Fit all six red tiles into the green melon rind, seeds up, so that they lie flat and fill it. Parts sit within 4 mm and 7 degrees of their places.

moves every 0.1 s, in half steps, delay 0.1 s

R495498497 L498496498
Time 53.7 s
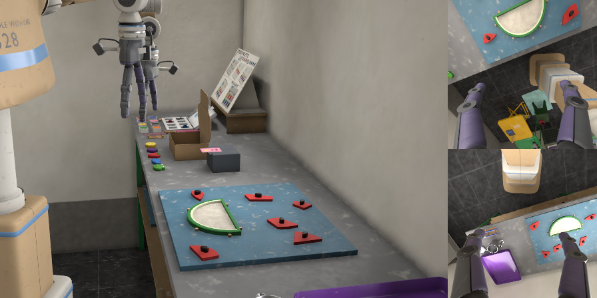C517 R451570557500600500511500599126t500426646i500574647e427488509 L447592640500600500489500401126t500575646i500426647e426501683

B500501498
B499503491
B497507481
B496511472
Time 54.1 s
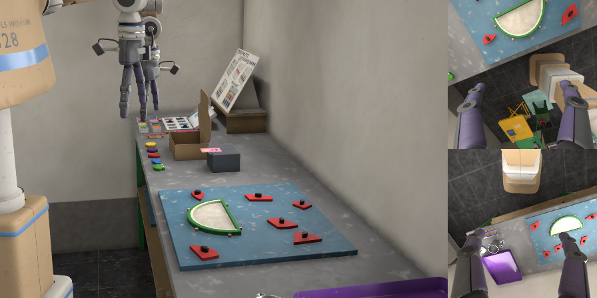C517 R450570556500600500514500599126t500426646i500574647e426488509 L449592639500600500486500401126t500575646i500426647e429501683

L496498499 B495515463
B494518455
B493521447
B493524439
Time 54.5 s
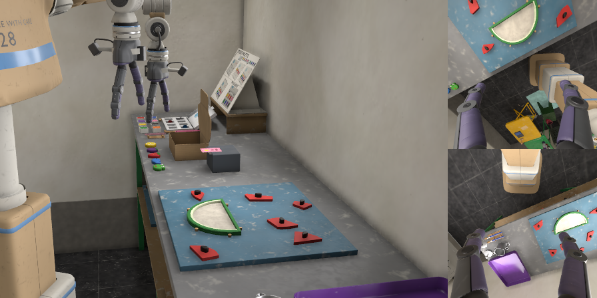C517 R447570553500600500526500596126t500426646i500574647e417488509 L457592635500600500474500403126t500575646i500426647e442501681

B492526431
B491528428
B490531421
B490532418
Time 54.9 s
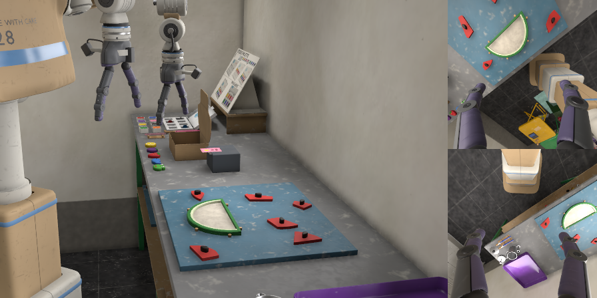C517 R442570547500600500546500589126t500426646i500574647e404488511 L469592626500600500454500411126t500575646i500426647e464501674

B491533416
B490534414
B490534414
B490532418
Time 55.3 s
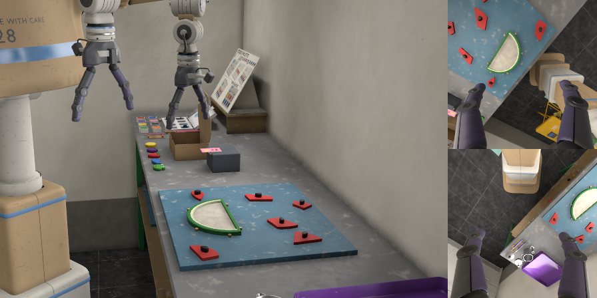C517 R435570543500600500566500575126t500426646i500574647e389488517 L480593613499600500434500425126t500575646i500426647e486501661

B491533417
B491531421
B491529426
B491527430
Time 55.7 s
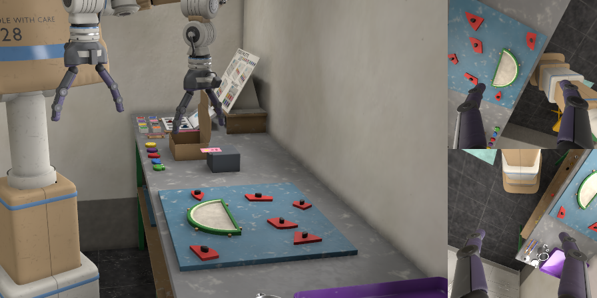C517 R427570541500600500582500558126t500426646i500574647e376488526 L487592599500600500418500442126t500575646i500426647e504501643

B492525437
B493522444
B494519452
B495516460
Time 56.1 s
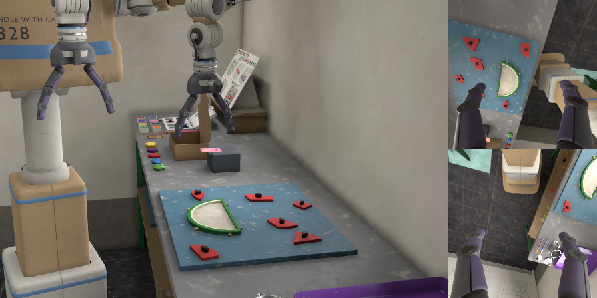C517 R421570540500600500590500543126t500426646i500574647e368488534 L490592587500600500410500457126t500575646i500426647e515501628

B496512469
B497508478
B498505488
hold
